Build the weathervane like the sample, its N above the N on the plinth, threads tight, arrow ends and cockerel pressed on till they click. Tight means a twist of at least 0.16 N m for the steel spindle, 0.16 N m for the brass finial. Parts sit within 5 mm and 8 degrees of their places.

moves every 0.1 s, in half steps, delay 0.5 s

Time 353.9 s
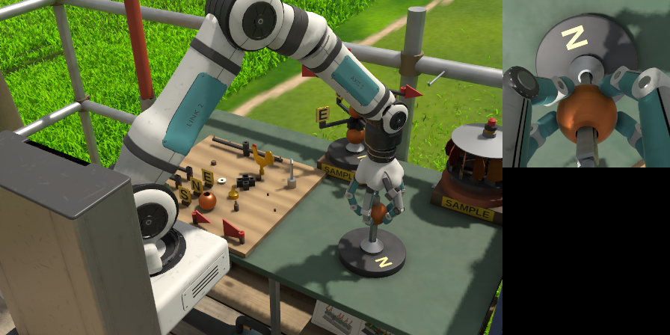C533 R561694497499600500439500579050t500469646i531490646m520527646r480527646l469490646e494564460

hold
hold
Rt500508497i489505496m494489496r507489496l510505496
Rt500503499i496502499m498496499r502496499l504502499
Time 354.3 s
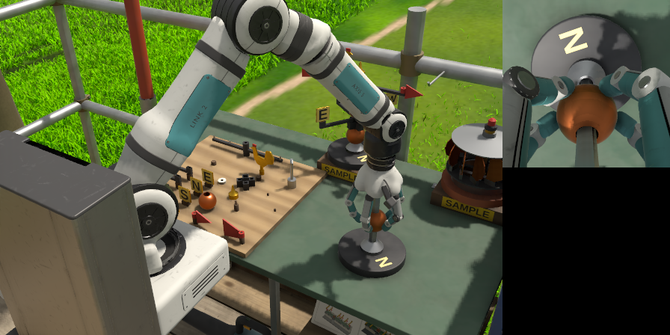C533 R561697497500600500439500579050t500469646i531490646m520527646r480527646l469490646e495565461

Rt500499500i501500500m500501500r500501500l499500500
hold
Rt500499500m500500499r500500499
Rt500499500i501500500m501500500r499500500l499500500
Rt500496500i503499500m502502500r498502500l497499500
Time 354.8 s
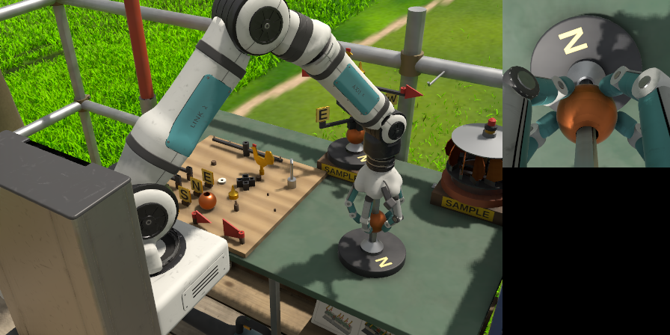C533 R561698497500600500439500579050t500469647i531490647m520528647r480528647l469490646e495565461

Rt500493500i506498500m504506500r496505500l494498500
Rt500493500i507497500m504505500r496505500l494498500
Rt500495500i505498500m502503500r498503500
Rm501501500l498499500
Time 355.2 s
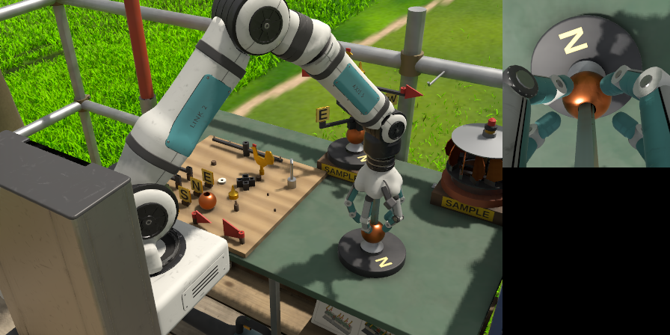C533 R561697497500600500439500579053t500467647i532490647m520528646r480528646l467490646e495565461

hold
hold
hold
R500484498
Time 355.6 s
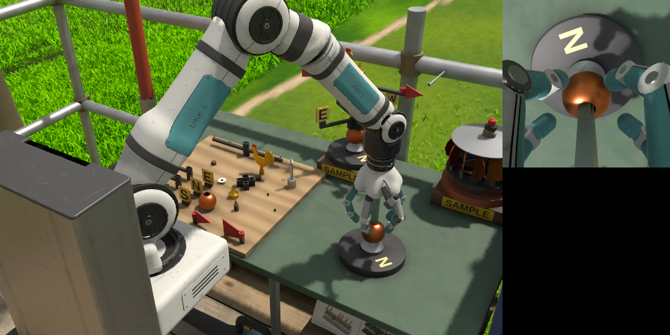C533 R561697497500600500439500579065t500460647i538488647m524533646r476533647l462488647e495565461

R500462498
R498436498
R498420498
R498418498
R498428498500500500500
R500448498
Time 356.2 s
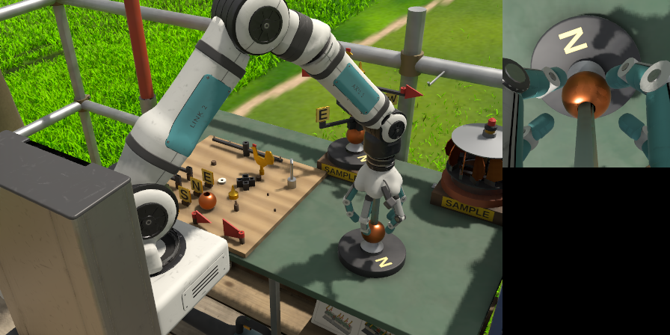C533 R561696497500600500439500579067t500459647i540487647m524534646r476533647l461487647e494565460

R500468498
R500484498
hold
hold
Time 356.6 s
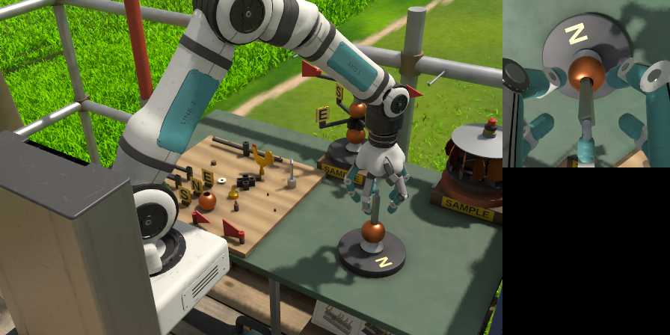C533 R561679497500600500439500579067t500459647i540487647m524534646r476533647l461487647e486557456

hold
R498500498t500497501i504499501m502502501r498502501l496498501
Rt500486503i516495503m508511503r491512503l484495503
Rt500469504i548484498m518525504r481526504l452484498
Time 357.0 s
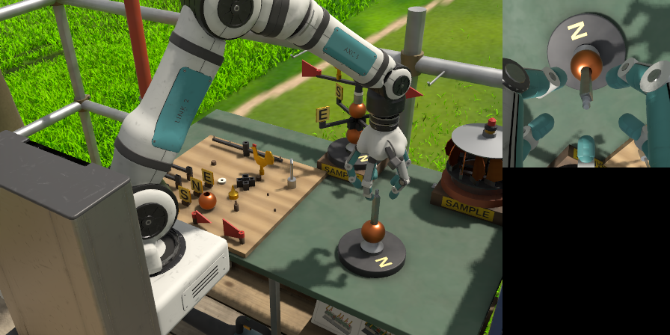C533 R561673497500600500439500579067t500459647i540487647m524534646r476533647l461487647e484556455

Rt500462500i560480488m524533500r476533500l440480488
Rt500467496i549484484m521528496r480528496l451484484
Rt500480496m512517496l471491484
Ri512496491l485495489
Ri509497492l491497493
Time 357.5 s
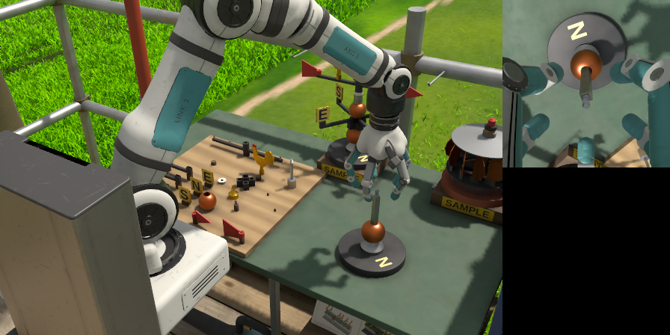C533 R561673497500600500439500579083t500450649i549484649m529540649r471540649l451484649e484556455

Rr499501500
R500492498t500507500m498497500r502497500
R498480498t500511500m496494500r505494500
R495462503500506500500t500511500m494492500r506491500
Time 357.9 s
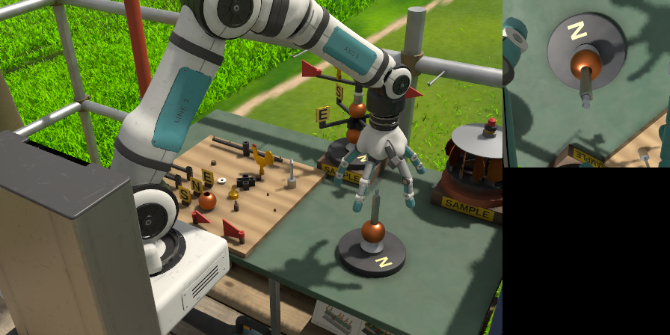C533 R561673497500600500439500579158t500410647i606465635m553572647r448572647l392465633e484556455

R489442508500516500500t500509499m494492499r506492499
R481430516500530498500t500507500m494492500r506492500
R469430527502548498500t500505500m494492500r506492500
R458440535502560500500t500505500m494491500r506491500
